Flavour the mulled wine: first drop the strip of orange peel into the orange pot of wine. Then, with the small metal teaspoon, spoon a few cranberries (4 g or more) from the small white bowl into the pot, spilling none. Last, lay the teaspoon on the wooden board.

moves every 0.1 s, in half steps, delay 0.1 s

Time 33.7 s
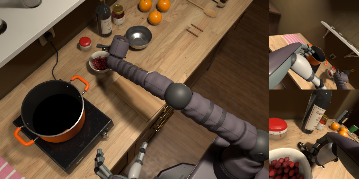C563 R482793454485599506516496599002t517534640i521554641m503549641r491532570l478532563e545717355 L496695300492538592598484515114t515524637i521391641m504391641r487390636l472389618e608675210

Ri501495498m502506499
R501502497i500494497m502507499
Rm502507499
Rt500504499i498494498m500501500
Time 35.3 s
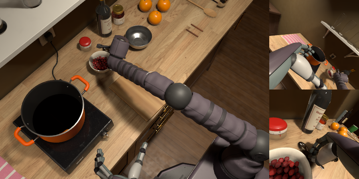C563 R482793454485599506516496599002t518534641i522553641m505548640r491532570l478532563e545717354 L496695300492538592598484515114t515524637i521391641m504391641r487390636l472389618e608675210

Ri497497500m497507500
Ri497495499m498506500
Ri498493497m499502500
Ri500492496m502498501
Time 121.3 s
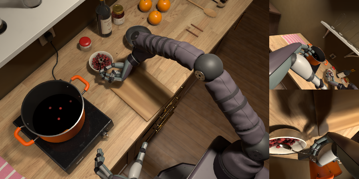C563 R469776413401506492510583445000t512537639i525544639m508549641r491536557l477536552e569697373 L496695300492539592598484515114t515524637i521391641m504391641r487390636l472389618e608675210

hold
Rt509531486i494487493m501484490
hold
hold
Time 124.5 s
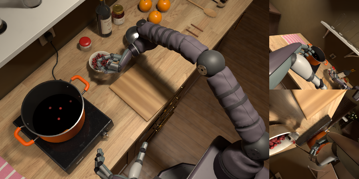C563 R467761419400502503498540408000t517536639i522548641m509546639r491536557l477536552e573702380 L496695301492539592598484515114t515524637i521391641m504391641r487390636l472389618e608675210

R504528514522500499500
R503524505530500496500
R501518497532500495500
R501512495523500496500
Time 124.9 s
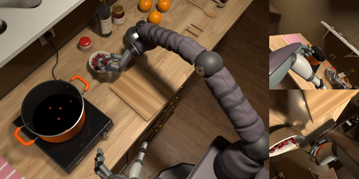C563 R467766421400502503498550413000t517536639i522548641m509546639r491536557l477536552e572705381 L496695301492539592598484515114t515524637i521391641m504391641r487390636l472389618e608675210

hold
Rt502532485
hold
R502498499
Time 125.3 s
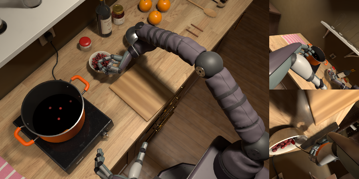C563 R467768421400503504499557418000t517536639i522547641m509546639r491536557l477536552e572703379 L496695301492539592598484515114t515524637i521391641m504391641r487390636l472389618e608675210

hold
hold
hold
hold
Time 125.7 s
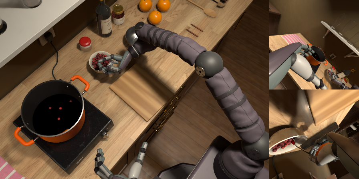C563 R467768421400503504499557418000t517536639i522547641m509546639r491536557l477536552e572703379 L496695301492539592598484515114t515524637i521391641m504391641r487390636l472389618e608675210

hold
hold
hold
hold
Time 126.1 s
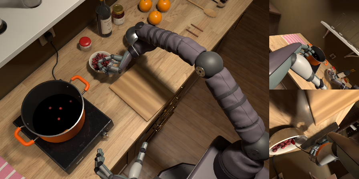C563 R467768421400503504499557418000t517536639i522547641m509546639r491536557l477536552e572703379 L496695300492539592598484515114t515524637i521391641m504391641r487390636l472389618e608675210

Rt502532485i498486493m496485492
hold
hold
Rt502532485i497488494m499488494
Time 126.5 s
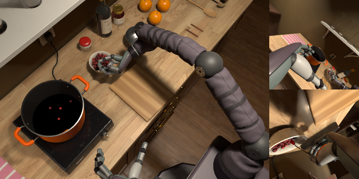C563 R467768421400503504499557418000t516536639i524547640m506546639r491536557l477536552e572703379 L496695300492539592598484515114t515524637i521391641m504391641r487390636l472389618e608675210

Ri496489494m500489494
hold
hold
Rt501531486i497487494m498487493
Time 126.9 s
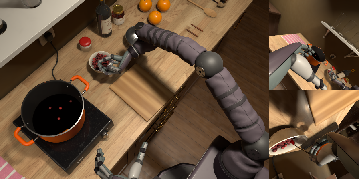C563 R467768421400503504499557418000t516537639i523548640m507547640r491536557l477536552e572703379 L496695300492539592598484515114t515524637i521391641m504391641r487390636l472389618e608675210

hold
hold
Rm500489494
hold
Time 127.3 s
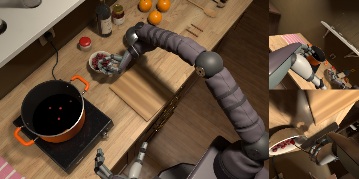C563 R467768421400503504499557418000t516537639i525548641m504547640r491536557l477536552e572703379 L496695300492539592598484515114t515524637i521391641m504391641r487390636l472389618e608675210

hold
hold
hold
hold
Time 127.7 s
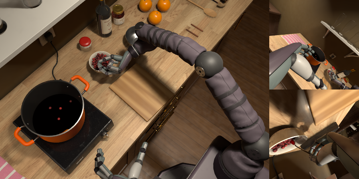C563 R467768421400503504499557418000t516538639i525548641m504547640r491536557l477536552e572703379 L496695300492539592598484515114t515524637i521391641m504391641r487390636l472389618e608675210

hold
hold
hold
hold
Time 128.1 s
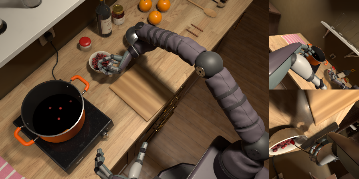C563 R467768421400503504499557418000t516538639i525548641m504547640r491536557l477536552e572703379 L496695301492539592598484515114t515524637i521391641m504391641r487390636l472389618e608675210

Rt500530486i495486493
hold
hold
hold
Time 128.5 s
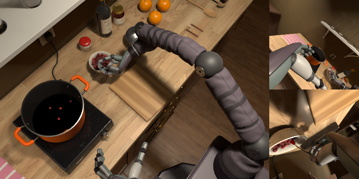C563 R467768421400503504499557418000t515538639i524548641m504548640r491536557l477536552e572703379 L496695301492539592598484515114t515524637i521391641m504391641r487390636l472389618e608675210

hold
R500502496511500498500
R500508493520500498500i496485492
R500512488527500498500
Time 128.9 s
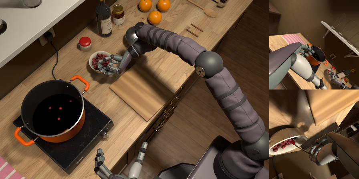C563 R467768421400503504499559419000t515538639i524549641m504547640r491536557l477536552e572702379 L496695301492539592598484515114t515524637i521391641m504391641r487390636l472389618e608675210

R499514487529500497500
R500514488530500496500
R500512488530500496500e488476472
R500512488530500496500
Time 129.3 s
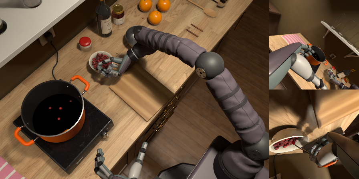C563 R467771419400504504500571430000t515538639i524548641m504547640r491536557l477536552e571699376 L496695300492539592598484515114t515524637i521391641m504391641r487390636l472389618e608675210

R499512487529502495500
R500512488529502495500
R501512486530500496500t499529486i496484492
R502512487530500496500
